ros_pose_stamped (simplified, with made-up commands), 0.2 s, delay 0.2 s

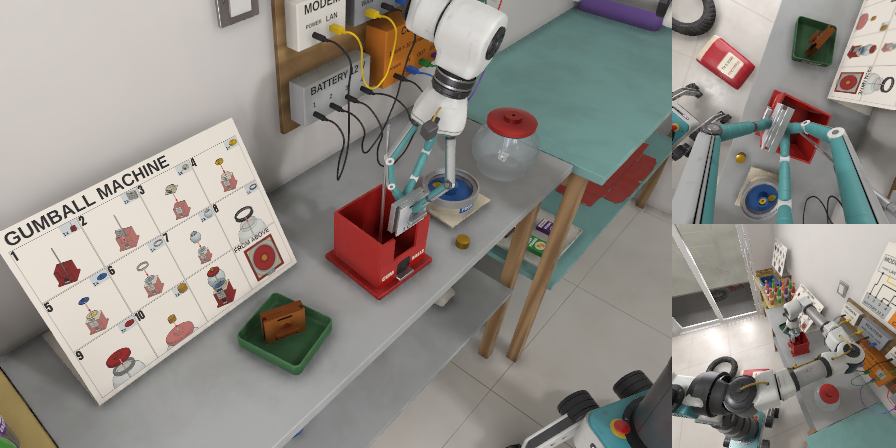R 553 -329 188, 24 -3 -97, 30 -95 10, 11, tips 0 -26 199, 7 2 198, -2 2 199. Base. Camera 913 324 802, -25 -69 -68, -94 33 0
pose: {position: {x: 0.5527, y: -0.3295, z: 0.1878}, orientation: {x: 0.980, y: 0.157, z: 0.118, w: 0.034}}
gripper: {position: 0.0114}
thumb: {thumb_x: 0.0000, thumb_y: -0.0261, thumb_z: 0.1988}
index: {index_x: 0.0070, index_y: 0.0020, index_z: 0.1980}
middle: {middle_x: -0.0016, middle_y: 0.0024, middle_z: 0.1989}
base: {forward: 0.0000, left: 0.0000, turn_left: 0.000}

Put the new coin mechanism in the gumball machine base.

pose: {position: {x: 0.5529, y: -0.3293, z: 0.1824}, orientation: {x: 0.980, y: 0.157, z: 0.118, w: 0.033}}
gripper: {position: 0.0104}
thumb: {thumb_x: -0.0010, thumb_y: 0.0004, thumb_z: 0.1903}
index: {index_x: -0.0049, index_y: -0.0138, index_z: 0.1903}
middle: {middle_x: 0.0105, middle_y: -0.0167, middle_z: 0.1902}
base: {forward: 0.0001, left: 0.0002, turn_left: 0.000}
